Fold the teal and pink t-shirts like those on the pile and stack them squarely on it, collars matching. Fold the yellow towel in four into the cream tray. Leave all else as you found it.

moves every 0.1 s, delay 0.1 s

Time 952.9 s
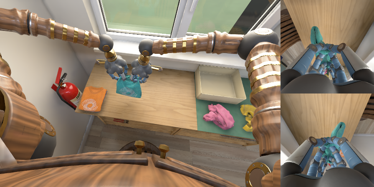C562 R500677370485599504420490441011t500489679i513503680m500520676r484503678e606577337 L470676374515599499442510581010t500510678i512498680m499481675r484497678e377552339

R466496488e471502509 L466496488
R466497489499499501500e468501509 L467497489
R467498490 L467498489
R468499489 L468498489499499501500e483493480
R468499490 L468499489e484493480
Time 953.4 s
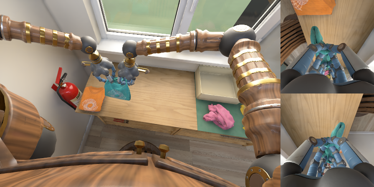C562 R479675364485599502421489440011t500489679i513503680m500520676r484503678e587578342 L449674367516599498442511580010t500510678i512498680m499481675r484497678e362546323

R468499490501499500500 L467499490e483495478
R467499491 L467499491e483497477
R467499491 L467499491e485497477
R467500492 L467500491500499500500e486497477
R467499492500499501500 L467499492e487497477
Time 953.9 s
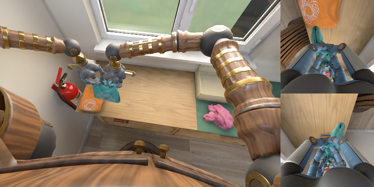C562 R460675360485599503421490440011t500490679i513503680m500520676r484503678e570580344 L430674363515599498441511580010t500510678i512498680m499481675r484497678e353543309

R469498493 L469499493e488498479
R472500494 L472500493e490500482
R477500495 L476500495e492500485
R482500496 L481500496e495501490
R489499497 L489499497
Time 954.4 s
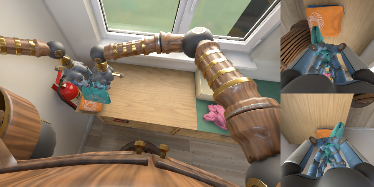C562 R445675357485599502421489439011t500490679i513503680m500520676r484503678e556581343 L414675360516599498440511579010t500510678i512498680m499481675r484497678e348541299

hold
hold
hold
hold
hold
